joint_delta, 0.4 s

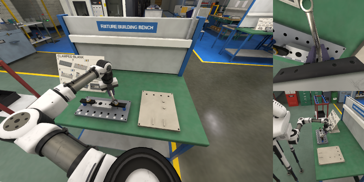R joints -81 97 86 102 -96 -91 -54, 683 256 78, 2 2 -100, 55 -84 0, 18. Torso joints 641. Base. Head 8 44. Camera 253 13 555, 71 10 -70, 14 -99 0

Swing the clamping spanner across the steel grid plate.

R497501499514487491488482 B500500500
